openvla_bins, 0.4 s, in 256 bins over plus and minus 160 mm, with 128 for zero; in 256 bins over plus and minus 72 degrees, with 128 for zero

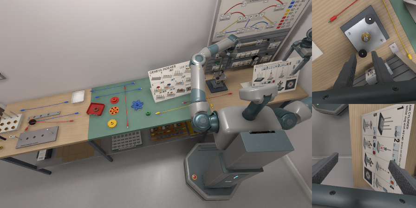R 969 -278 1136, 8 57 81, -2 -82 58, 128. L 591 -325 1377, 8 57 82, -96 -17 21, 38. Base. Camera 1192, -8 -57 -82

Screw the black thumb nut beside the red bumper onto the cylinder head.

128 128 128 128 128 128 254 64 164 100 122 87 70 85 128 128 128
